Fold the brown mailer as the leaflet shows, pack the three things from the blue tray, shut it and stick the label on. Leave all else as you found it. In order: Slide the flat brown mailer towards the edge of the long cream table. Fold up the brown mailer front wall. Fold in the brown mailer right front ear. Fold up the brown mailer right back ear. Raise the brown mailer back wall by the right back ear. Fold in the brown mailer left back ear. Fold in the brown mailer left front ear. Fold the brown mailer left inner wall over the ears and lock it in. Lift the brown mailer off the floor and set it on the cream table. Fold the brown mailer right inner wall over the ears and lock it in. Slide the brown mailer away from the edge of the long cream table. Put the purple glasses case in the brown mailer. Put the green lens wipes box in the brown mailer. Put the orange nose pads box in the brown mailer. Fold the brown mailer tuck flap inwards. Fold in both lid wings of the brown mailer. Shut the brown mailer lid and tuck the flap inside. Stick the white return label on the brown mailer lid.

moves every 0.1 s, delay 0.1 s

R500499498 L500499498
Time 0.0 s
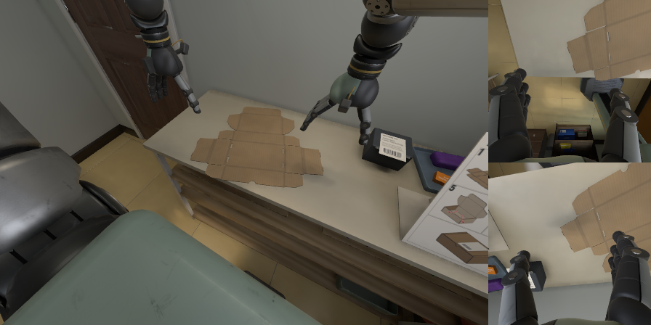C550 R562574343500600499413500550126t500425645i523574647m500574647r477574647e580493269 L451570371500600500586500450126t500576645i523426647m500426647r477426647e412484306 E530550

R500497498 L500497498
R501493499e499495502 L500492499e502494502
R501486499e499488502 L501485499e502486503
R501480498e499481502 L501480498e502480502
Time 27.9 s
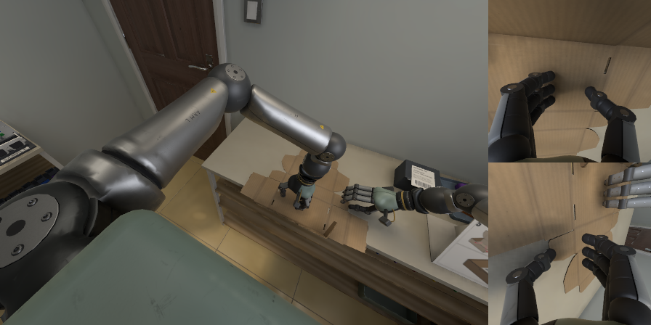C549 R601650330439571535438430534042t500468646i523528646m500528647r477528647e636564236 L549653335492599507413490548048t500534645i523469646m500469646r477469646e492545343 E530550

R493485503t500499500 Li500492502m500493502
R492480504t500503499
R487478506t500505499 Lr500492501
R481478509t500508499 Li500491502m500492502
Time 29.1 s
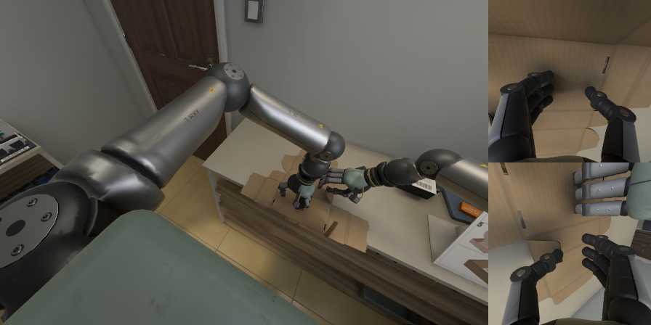C550 R580643342450582528428443539032t500478643i523528646m500528647r477528647e630558250 L549652335493600507413490548049t500534645i523467647m500467647r477465647e492544343 E530550

R490513505t500490502 Lr500496501
hold
R500500500
Lr500497501
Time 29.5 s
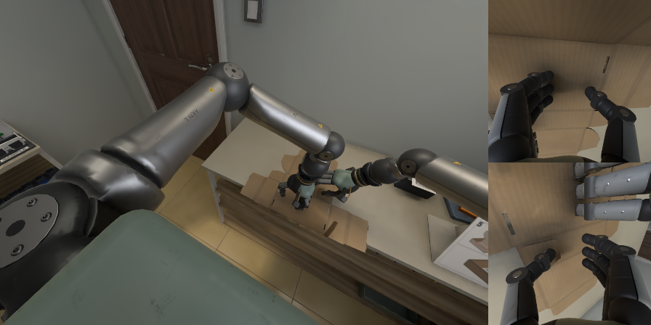C550 R576648344453584526427446541042t500468646i523528646m500528647r477528647e627560255 L549652335493599507413490548049t500534645i523467647m500467647r477465647e492544343 E530550

Lr500497500
Rt500499500
R500500501 Li500490501m500491500r500497500
R501500501t500501500
Lr500498501
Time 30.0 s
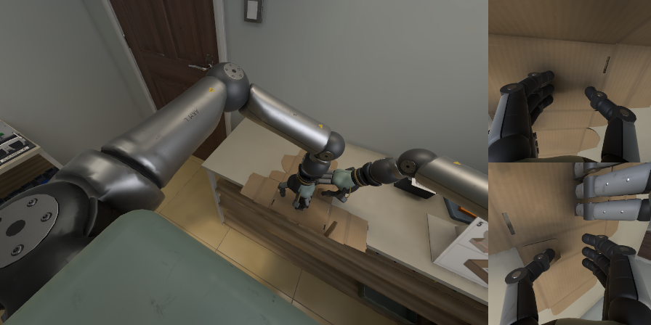C550 R576648344453584526427446541042t500467646i523528646m500528647r477528647e626560255 L549652335492599507413490548049t500534645i523468646m500467646r477466646e492544343 E530550

Rt500502499 Li500489502m500491501r500498501
hold
Rt500502499
R502498499499500499500t500503500i500498500m500497500r500497500 Lr500499501
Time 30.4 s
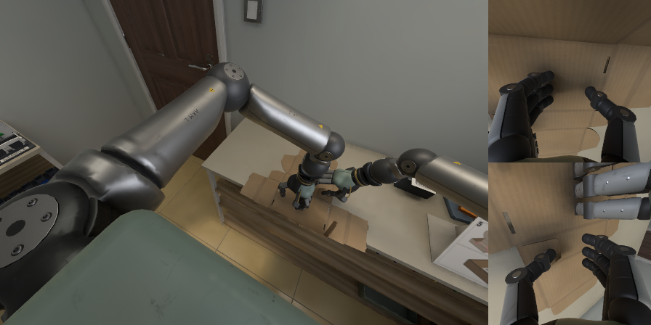C550 R577648344453584526427446541040t500469645i523528646m500528647r477528647e626560256 L549652335492599507413490548050t500534645i523468646m500466646r477466646e492544343 E530550

R507492496497500496500t500505500i500495500m500495500r500495500 Li500488502m500492502
R512490494494500494500
R516493493491499496500t500504500i500496500m500495500r500495500 Lm500493502
R519498492490499499500t500504500i500496500m500495500r500495500
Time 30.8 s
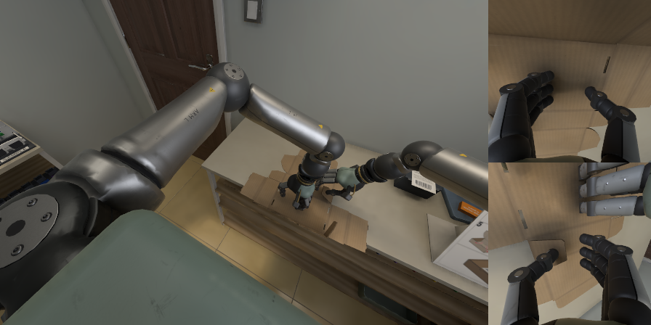C550 R580645342457588521424453544032t500474645i523524646m500523646r477523647e626557257 L549652335493599507413490549050t500534645i523468646m500466646r477466646e492544343 E530550

R520501492489499500500t500504500i500496500m500495500r500495500 Lr500500501
R519503493488499501500t500504500i500496500m500495500r500495500 Li500487502
R519503493487499501500t500504500i500496500m500495500r500495500
R516502494489500501500t500504500i500496500m500495500r500495500
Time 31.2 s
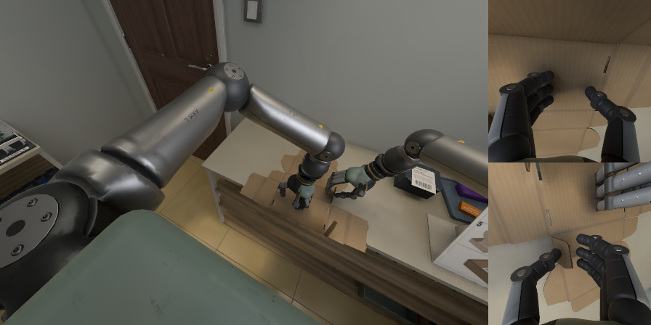C550 R589645339457590505423460550021t500478645i523519646m500517647r477517647e622554263 L549652335493599507413490549050t500534645i523468646m500467646r477466647e492544343 E530550

R508500497t500504500i500496500m500495500r500495500 Lm500493502r500500501
Rt500504500i500496500m500495500r500495500
Rt500504500i500496500m500495500r500495500 L499509499
Rt500504500i500496500m500495500r500495500 Li500487502
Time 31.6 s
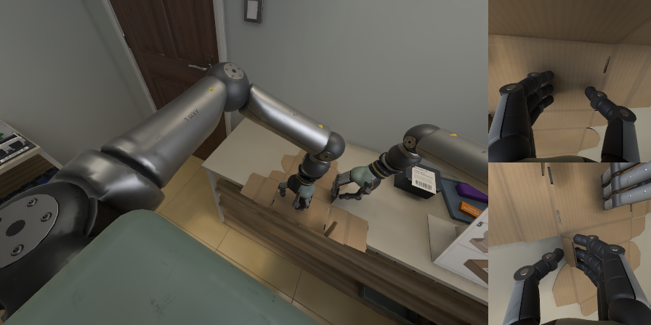C550 R592646337456590499424463553011t500482645i523514646m500512647r477512647e617553267 L549652335493599507413490549050t500534645i523467646m500467647r477466647e492544343 E530550

Rt500504500i500496500m500495500r500495500 Lm500493502r500500501
Rt500504500i500495500m500495500r500495500
Rt500504500i500495500m500496500r500496500
Rt500504500i500495500 Lr500501500
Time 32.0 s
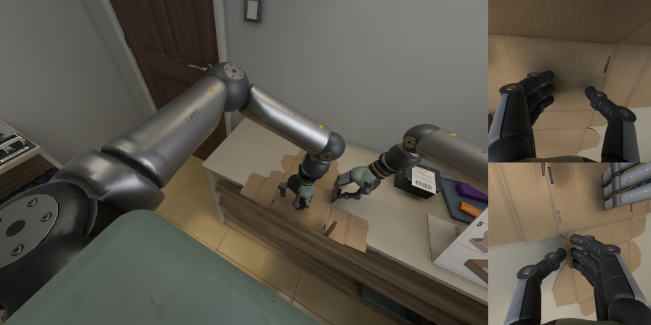C550 R592646337456590499423463553002t500486645i523509647m500506647r477507647e617553267 L549652335493599507413490549050t500534645i523467647m500467647r477467647e492544343 E530550

Rt500499500i500495500r500499499
Rt500505498i500499499m500496498r500496498
Rt500511495i500497498m500493497r500493497
Rt500517492i500495497m500491496r500490496 Li500487502
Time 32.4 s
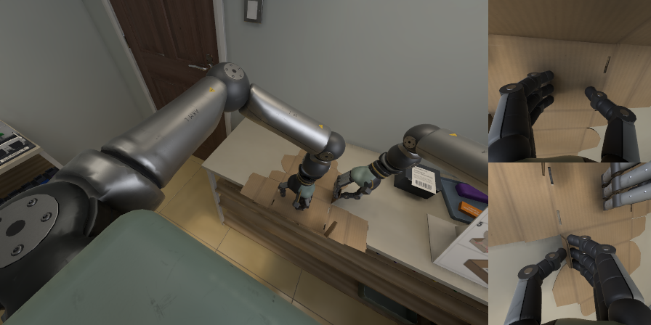C550 R592646337456590499423463553000t500488645i523505646m500505647r477506647e617553267 L549652335493599507413490549050t500534645i523467647m500467647r477467647e492544343 E530550

R500500499500500499500
R498499496506500496500i500495498m500491496r500490496e515497485
R496496492512500493500e528495468 Lm500493501
R495495489516500492500
R494495488517500491500
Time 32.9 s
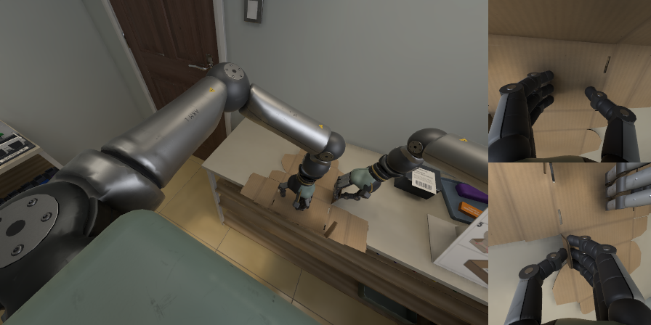C550 R592645336461592506421464549000t500489644i523504645m500505647r477505647e623551260 L549652334493600507413490549050t500534645i523467647m500467647r477467647e492544343 E530550

R492496488516500491500
R491496487517500491500 Li500486502
R491497486517500492500
R491499485516500492500
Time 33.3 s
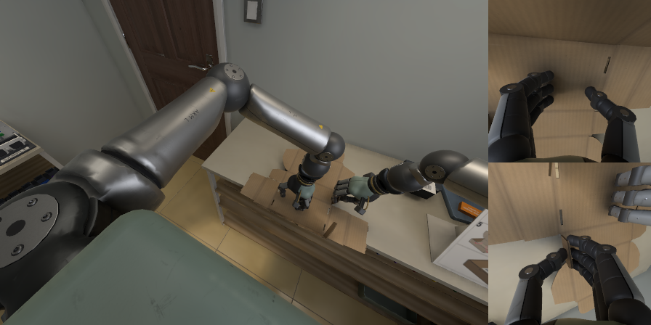C550 R590644332474592530416464540000t500489644i523505645m500504647r477505647e633552245 L549653334493600507413490549050t500534645i523467647m500467647r477466647e492544343 E530550

R490501485516501491500 Lr500502500
R489503485516502491500e506508478
R485507485512507492500e502510490
R482511485507512493500e497515504
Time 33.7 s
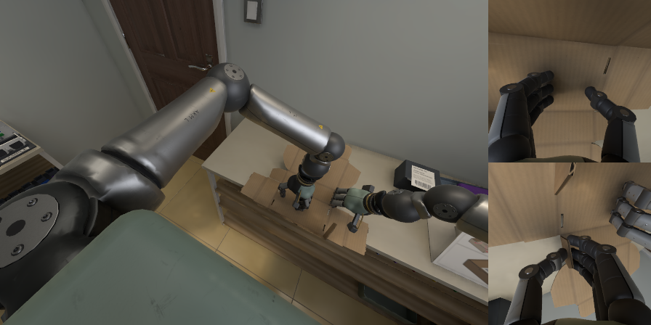C550 R587644327487585552412466533000t500489644i523505646m500504647r477505647e638556233 L549653334492600506414490549050t500534645i523467647m500467647r477466647e492544343 E530550

R482515488502515494500e493516519
R484516492500517496500e487514530
R487516496499516498500t500513494i500494496m500489495r500488494 Lm500495501
R491516498498513499500 Lr500499500
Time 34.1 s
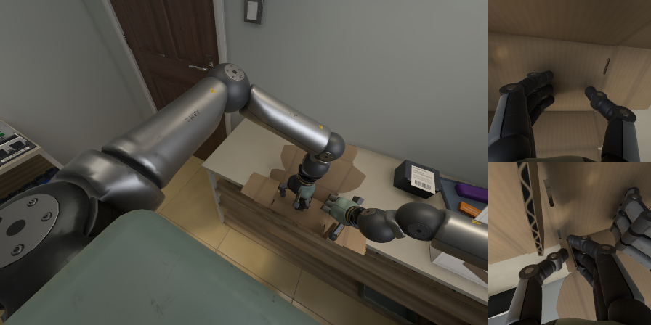C549 R581648324507581559417472549000t500491643i523505646m500505647r477506647e635561240 L549653335492600506413490549050t500534645i523467647m500466646r477468647e492545343 E530550

R495516499t500511495i500491495
R498516499498503500500 Lm500495502
R500512499t500509497i500487494m500487494r500490496 Lm500496502
Rt500511496i500491496m500489495r500491496
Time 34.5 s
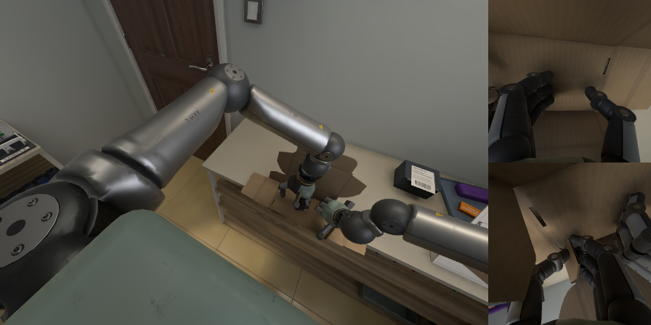C549 R579652324515581557423473558000t500492641i523508647m500506647r477505646e631565247 L549653335492600506413490549051t500534645i523466647m500466646r477467647e493545344 E530550

hold
hold
Rt500514494i500489495m500487494r500489495 L492489503501499500500t500497500i500499501m500502500r500503500
Rt500522487i500483492m500481491r500483492 L484471506499499496500t500495500i500504500m500505500r500505500
Rt500524486i500482492m500480490r500482491 L477469511494499489500i500506499m500506499
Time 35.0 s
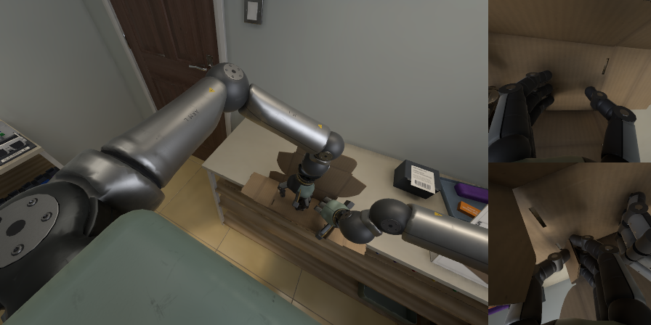C549 R579652324515581557424473559000t500493641i523509646m500507647r477505647e631565247 L548651335493600506413491549051t500534645i523462648m500465647r477467647e490544345 E530550

L471479515490500483500t500495500i500506499m500506500r500505500e421491521
L469489516488501480500t500495500i500506500m500505500r500505500
L470492516488501479500t500495500m500505500r500505500
L470494516488500479500t500495500i500505500m500505500r500505500
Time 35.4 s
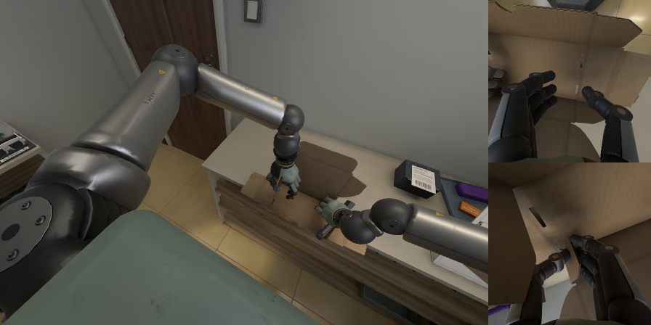C550 R579652323515581557424473559000t500494641i523509646m500507647r477505647e631565246 L538641340515599493414516548038t500528645i523470647m500472647r477474647e460539352 E530550

L470494516487500479500t500495500i500506500m500505500r500505500
L472495517487501479500t500495500i500506500m500505500r500505500
L475495521488501479500t500495500i500506500m500505500r500505500
L488496531491500483500t500495500i500506500m500505500r500505500e476510491
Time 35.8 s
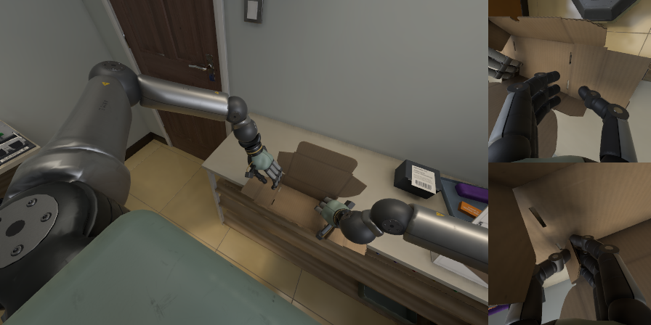C550 R579652323515581557424473559000t500494641i523509646m500507647r477505646e631565246 L526638346544586475425550542027t500523645i523477647m500478647r477479647e426547348 E530550

L502498541493500488500t500495500i500506500m500505500r500505500e505506502
L515500546495500492500t500496500i500506500m500505500r500505500
L522502546t500496500i500506500m500505500r500505500
R500510499 L524507541499500498500t500496500i500506500m500505500r500505500
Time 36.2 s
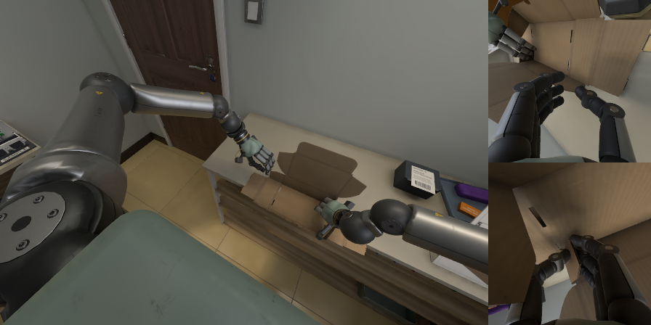C550 R579652323515581557424473559000t500494641i523509646m500507647r477505646e632565246 L526637363560572466437569536016t500517645i523484647m500484647r477485647e424551347 E530550

L523514535t500496500i500506500m500505500r500505500
L515529516500499499500t500496500i500506500m500506500r500505500
L508536496t500496500i500506500m500506500r500505500
L497527480t500496501i500505500m500506500r500505500
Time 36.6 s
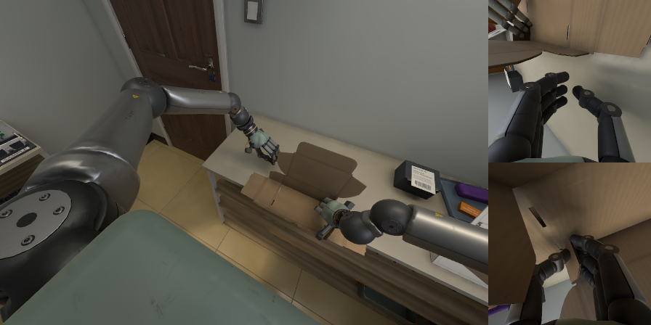C550 R579652323515581557424473559000t500494641i523509646m500507647r477505646e631565246 L535644377561571464439571535006t500513645i523491647m500490647r477491647e440557351 E530550

L491510471501499500500t500496501e477502496
L490501467502498500500t500495500e471497495
L493500465502497500500t500495498i500503499m500504499r500503499e471500493
L496500464502496499500t500486493i500507496m500509496r500507497e473502492
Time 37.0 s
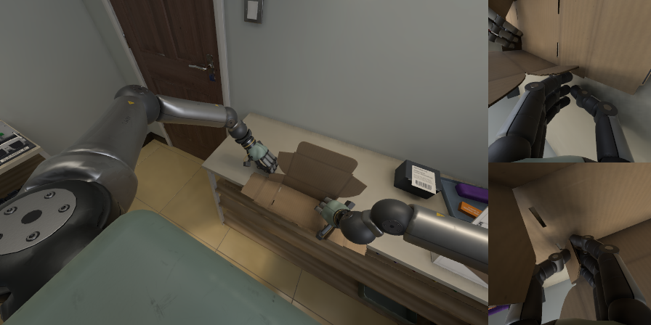C550 R579652323515581557424473559000t500494641i523509646m500507647r477505646e631565246 L533650366562571466438571535000t500509646i523496647m500494647r477495647e433559349 E530550

L500501465502496499500t500492496i500504498m500506497r500504498
L506500466503495499500t500498499i500499500m500504498r500499500
L511501467504493498500r500498501
L518500474504493498500t500499499m500504498r500498501
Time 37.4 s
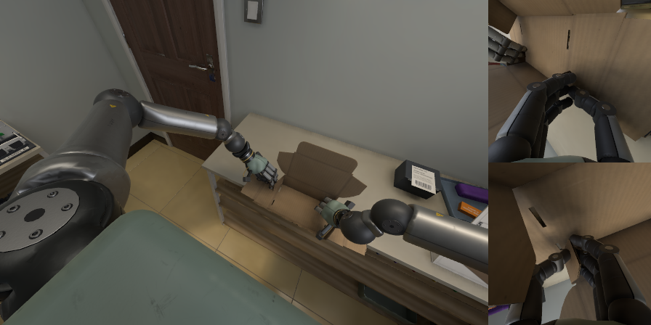C550 R579652323515581557424473559000t500494641i523509646m500507647r477505646e632565246 L533650350565571473437570533000t500506644i523501645m500493648r477500645e423561346 E530550

L523501482504493499500
L527500493504493499500
L524498501504494499500
L510485503502498499500e505493503
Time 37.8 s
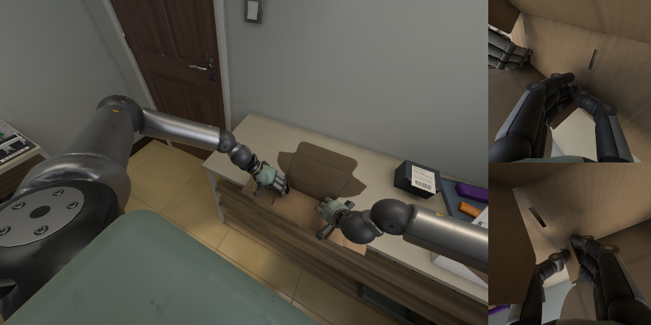C550 R579652323515581557424473559000t500494641i523509646m500507647r477505646e632565246 L542650343569571485435570530000t500508644i523498646m500493647r477499645e424564346 E530550

L494471501499501500500
L487463500498503500500t500498499m500503499
L486466499498503500500
L492479499499502501500
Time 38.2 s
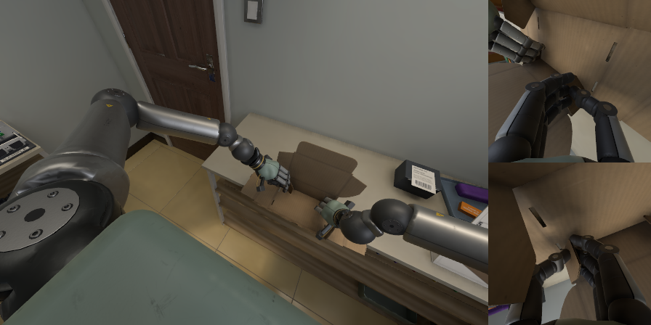C550 R579652323515581557424473559000t500494641i523509646m500507647r477505646e631565246 L541640343570570486436570530000t500508644i523498646m500493647r477499645e421559346 E530550

hold
L500500500499501500500
hold
L500500500500500500500
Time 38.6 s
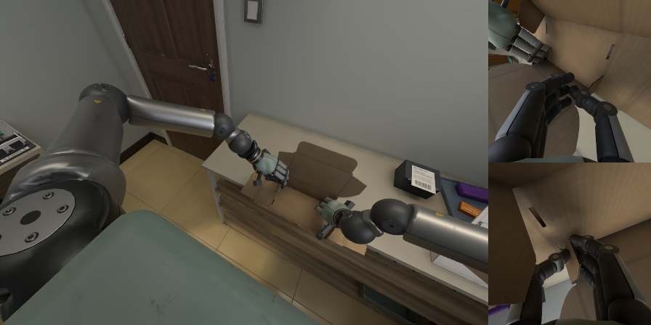C550 R579652323515581557424473559000t500494641i523509646m500507647r477505646e631565246 L539634343569570483436570531000t500508644i523498646m500493647r477498646e419556345 E530550

hold
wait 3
L501500500
hold
hold
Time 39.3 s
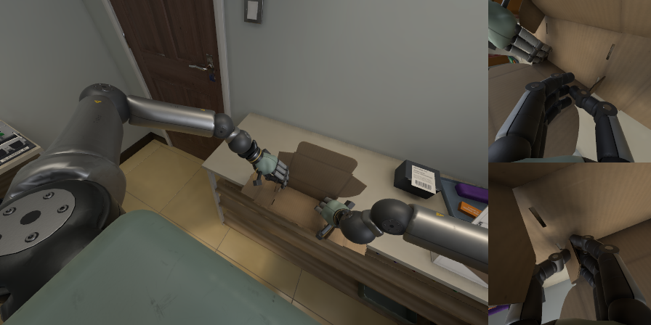C550 R579652323515581557424473559000t500494641i523509646m500507647r477505646e631565246 L539634343569570483436570531000t500508644i523498646m500493647r477498646e419556345 E530550

hold
L482501488498503501500
L464502476497506501500
L456501472497506501500m500504499e467495483
L456501470496506502500e467492481
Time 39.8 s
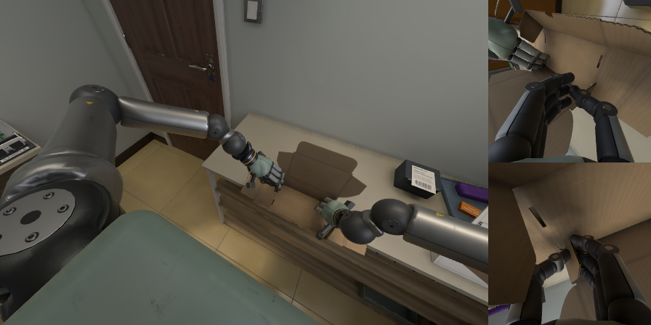C550 R579652323515581557424473559000t500494641i523509646m500507647r477505646e631565246 L532635338568571479437570532000t500508644i523498646m500493647r477498646e412556342 E530550

L458501472496507502500
L459504472496507502500
L465514477497506501500
L475526485497504501500
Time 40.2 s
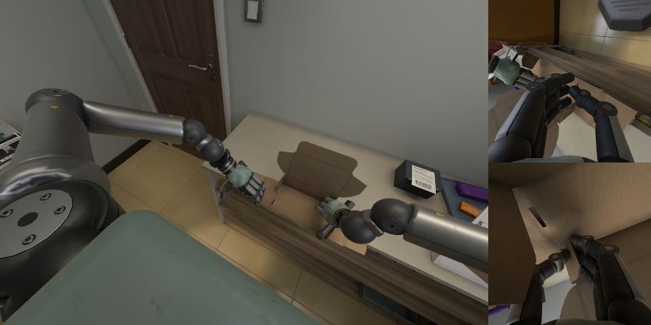C549 R579652323515581557424473559000t500494641i523509646m500507647r477505646e632565246 L513636326563571469438570534000t500508644i523498646m500494647r477498646e399554333 E530550

L488534498498502501500
L502533510
L512520519
L519507525
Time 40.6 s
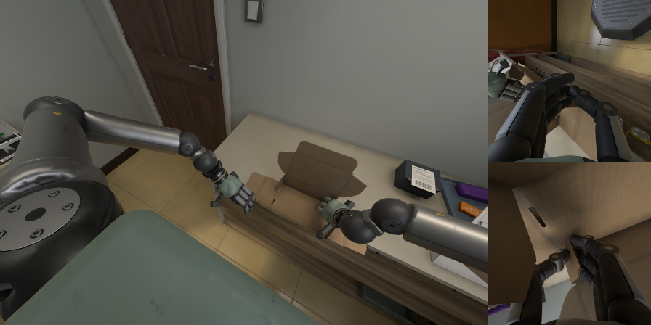C549 R580652323515581557424473559000t500494641i523509646m500507647r477505646e632565247 L507648324562570465439571535000t500508644i523498646m500494647r477498646e399558333 E530550

L524500526e525499517
L527499523
L529499521
L531499518
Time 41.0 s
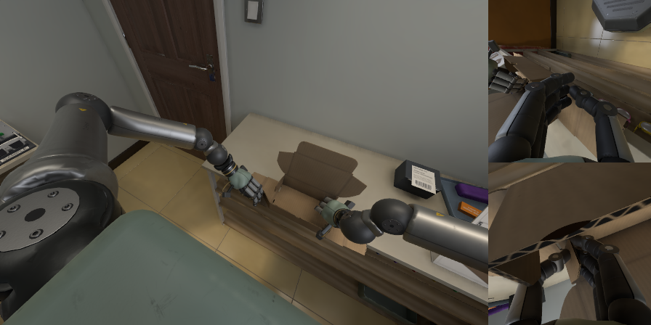C549 R579652323515581557424473559000t500494641i523509646m500507647r477505646e632565246 L517650335562570465439571535000t500508644i523498646m500494647r477498646e410559340 E530550

L533499513
L533500506
L531500496
L527500487
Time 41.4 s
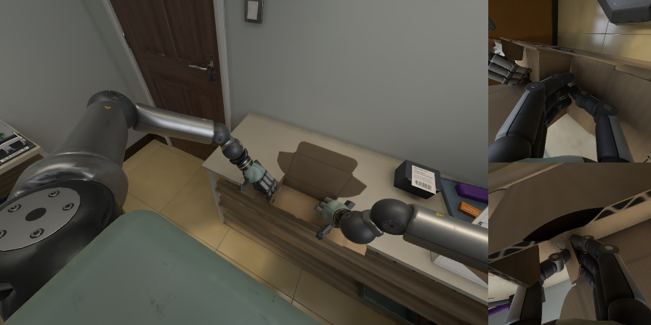C550 R579652323515581557424473559000t500494641i523509646m500507647r477505646e632565246 L530650340561571465439571535000t500508645i523498646m500494647r477498646e422561346 E530550

L518500480
L510497479
L502484490e498491501
L497471505
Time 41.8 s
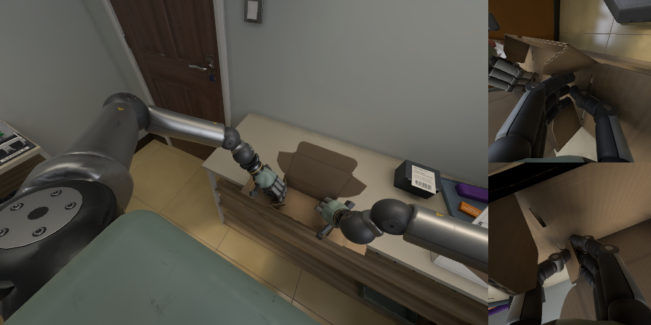C550 R579652323515581557424473559000t500494641i523509646m500507647r477505646e631565246 L538650333562571465439571535000t500508645i523499645m500494647r477498646e427563347 E530550

L495463513
L495466513
L497479507
hold
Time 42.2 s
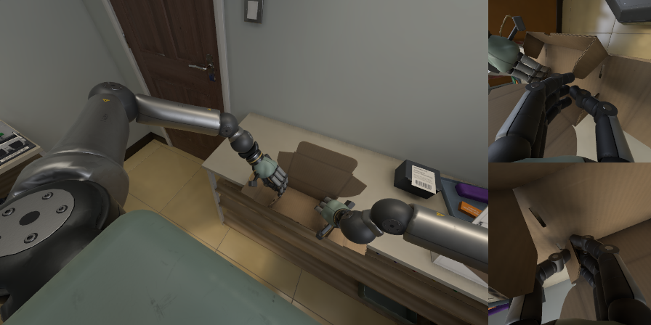C550 R579652323515581557424473559000t500494641i523509646m500507647r477505646e631565246 L536636337562571465439571535000t500508645i523498645m500494647r477498646e423555347 E530550

L500499500
hold
L499500501t500498499m500503498
L486498504501500499500t500504500i500494501m500497499r500494501
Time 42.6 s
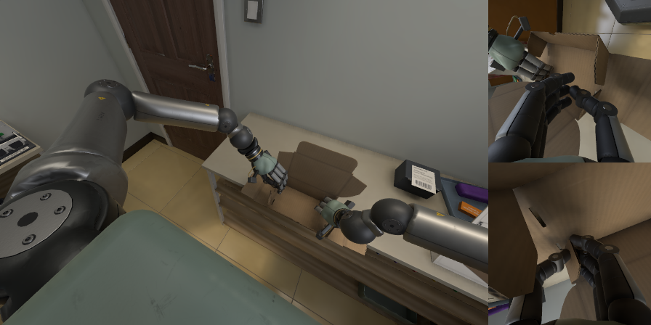C550 R579652323515581557424473559000t500494641i523509646m500507647r477505646e631565246 L536634337561571465439571535000t500508645i523498646m500494647r477498646e422555346 E530550

L472495508502500499500t500515501i500482502m500486500r500482502
L464494511503500498500t500523501i500479501m500481500r500480501
L463496511503500498500t500521500i500481500m500480500r500478500e470492485
L463501511502500499500i500485499m500486499
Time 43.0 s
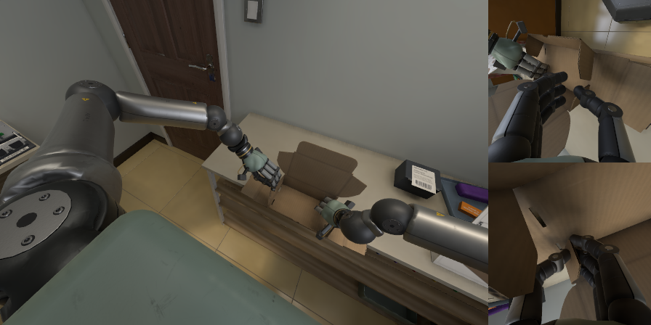C550 R579652323515581557424473559000t500494641i523509646m500507647r477505646e631565246 L526633341563571467440571537019t500519645i523484647m500483647r477484647e412553342 E530550

L465506511502500499500t500506500i500491500
L466514510t500502500m500497500
L468518510
L470520510
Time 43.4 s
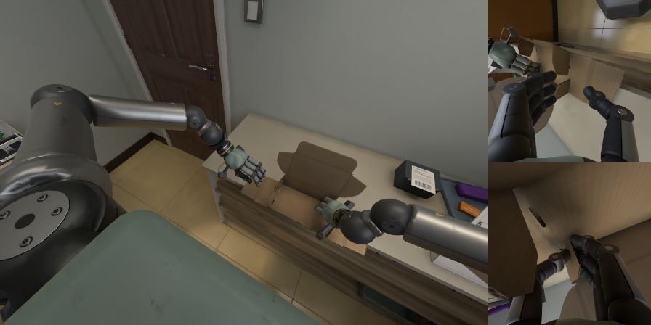C549 R579652323515581557424473559000t500494641i523509646m500507647r477505646e632565246 L511636346564570469441571539044t500532645i523470647m500470646r477470647e402553336 E530550

L472521509
L482514506
hold
L500500500
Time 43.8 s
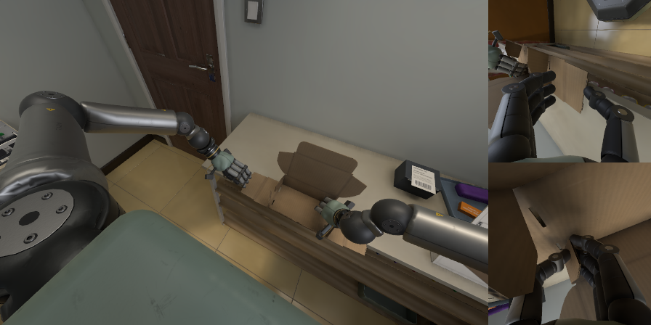C550 R580652323515581557424473559000t500494641i523509646m500507647r477505646e632565246 L500643350564570469441571539045t500532645i523470647m500469647r477470647e398554332 E530550

hold
L501501499
L500514499
L501527499
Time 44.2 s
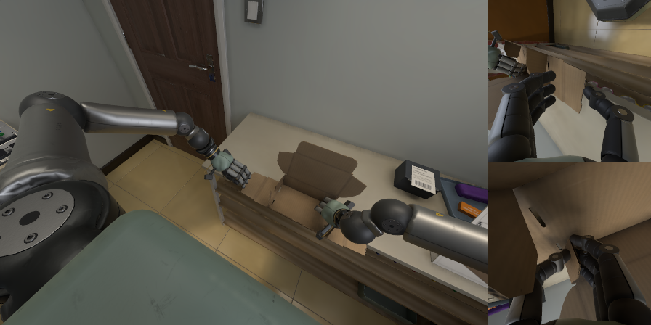C549 R579652323515581557424473559000t500494641i523509646m500507647r477505646e632565246 L500644350564570469441571539045t500532645i523470647m500469647r477470647e398554333 E530550

L509527495
L518519490
L521502488
L521485489e506495505
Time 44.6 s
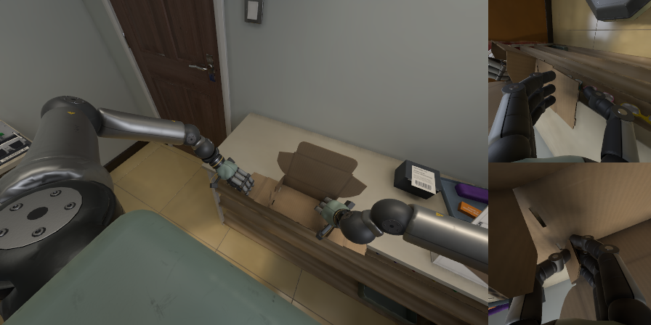C550 R579652323515581557424473559000t500494641i523509646m500507647r477505646e632565246 L504654347564570469441571539045t500532645i523470647m500469647r477470647e403559335 E530550

L518470493
L515462497
L517461496501500502500
L523463494502500503500
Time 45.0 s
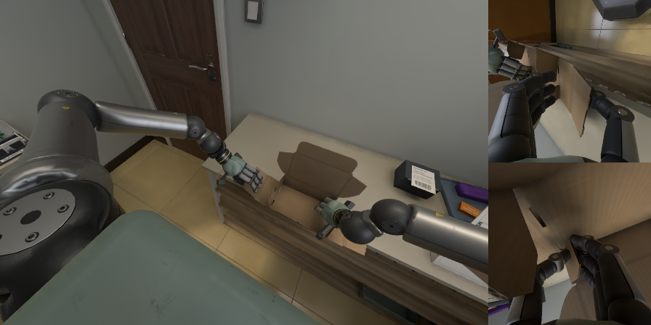C550 R579652323515581557424473559000t500494641i523509646m500507647r477505646e632565246 L511641344564571470441570539045t500533645i523470647m500469647r477470647e403555336 E530550

L530468491502500503500t500499499
L535475489502500504500e524489514
L539481486502500504500e531491519
L541487486502500505500e538492520
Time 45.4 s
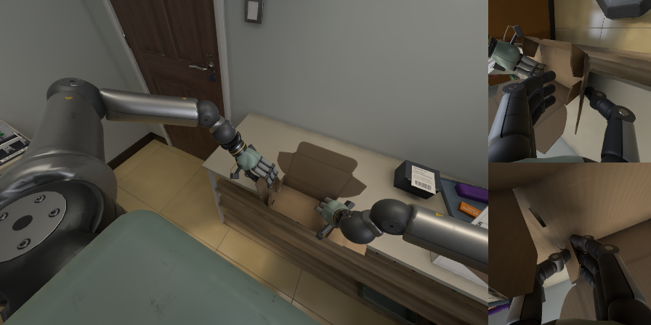C550 R580652323515581557424473559000t500494641i523509646m500507647r477505646e632565246 L524629340560575472437566541046t500533645i523470647m500469647r477470647e409551340 E530550

L539494486503500505500t500498500e540494519
L535500487504499506500e541494517
L529506488504499507500
L524510491505499509500
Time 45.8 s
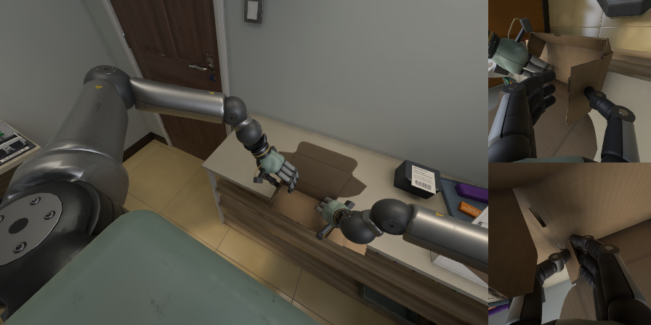C550 R579652323515581557424473559000t500494641i523509646m500507647r477505646e631565246 L539627334553581476431558544046t500533645i523470647m500469647r477470647e426548348 E530550

L519513493506499510500
L517516493506500510500
L513519494506500510500t500497500
L509520495505499509500
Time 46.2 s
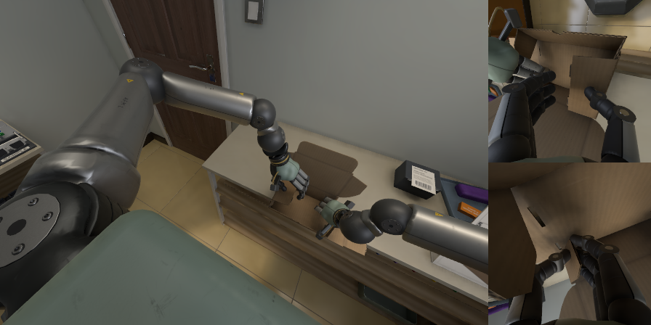C549 R580652324515581557424473559000t500494641i523509647m500507647r477505646e632565247 L546632332540590485423542547045t500532644i523470647m500469647r477470647e444545352 E530550

L506521495504499509500t500499501
L504523495504500508500t500502503
L504522495502500505500t500505504
Lt500508505
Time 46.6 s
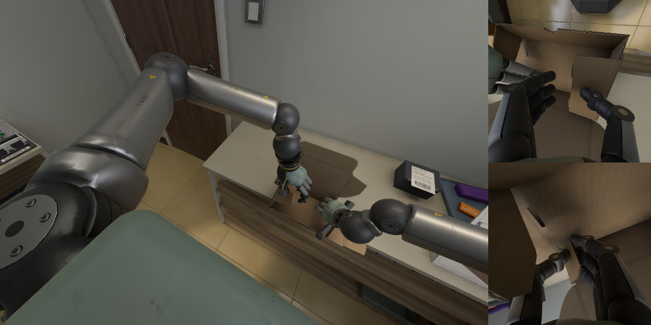C549 R580652324516581557424473559000t500494641i523509647m500507647r477505647e632565247 L548636332527596494417526550038t500525641i523470647m500469647r477470647e459543353 E530550

Lt500509505
Lt500511506
Lt500512506
Lt500513506
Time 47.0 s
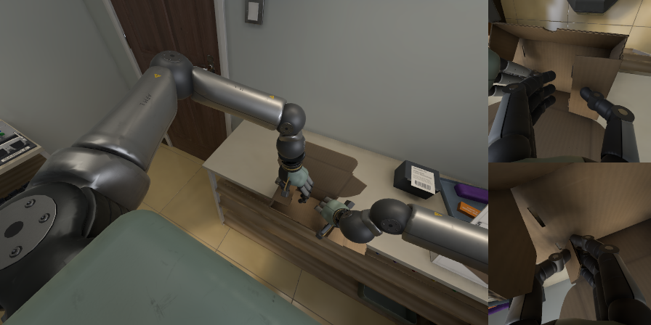C549 R580652324515581557424473559000t500494641i523509647m500507647r477505647e632565247 L548635332525597495416524549039t500526642i523470647m500469647r477470647e463542353 E530550

Lt500514506
Lt500515506
Lt500515506
Lt500516506
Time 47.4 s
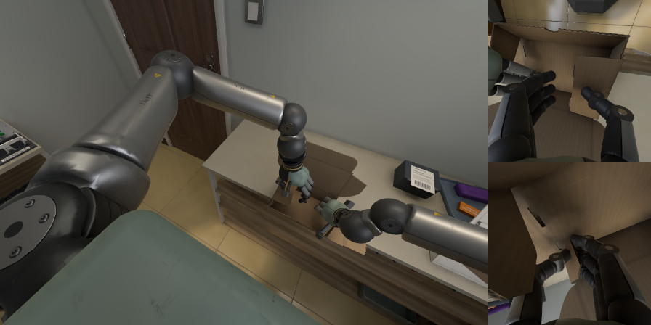C549 R580652324515581557424473559000t500494641i523509647m500507647r477505647e632565247 L548635332525597495416524549041t500528644i523470647m500469647r477470647e463542353 E530550

Lt500516505
Lt500517505
Lt500517504
Lt500518504
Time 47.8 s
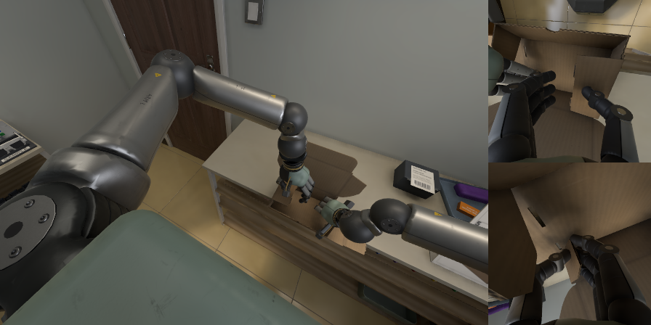C549 R580652324515581557424473559000t500494641i523510647m500507647r477505647e632565248 L548635332524597496416523550042t500529645i523470647m500469647r477470647e463541353 E530550

Lt500518503
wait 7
Lt500516503
hold
hold
